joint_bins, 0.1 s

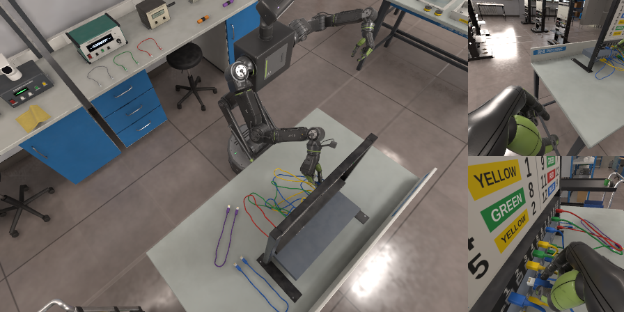R joints 47 15 -25 83 -18 -99 111, 654 -292 202, 63 -1 -77, 0 -100 0, 2, tips 15 35 124, 16 58 125, 7 45 63, -10 43 56, -22 41 51. L joints -27 65 55 103 114 -86 5, 332 422 284, -11 -63 -77, -99 17 1, 14, tips 15 -26 124, 15 -67 126, 7 -44 74, -10 -40 66, -21 -39 60. Torso joints 449. Base. Camera 797 -855 1322, -40 30 -87, 68 73 -6

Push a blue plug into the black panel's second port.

129 127 128 125 128 130 128 0 128 128 128 128 128 128 128 128 128 128 128 128 128 128 128 128 128 128 128 128 128 128 38 128 128 128 128 128 128 128 128 128 128 128 128 128 128 128 128 128 128 128
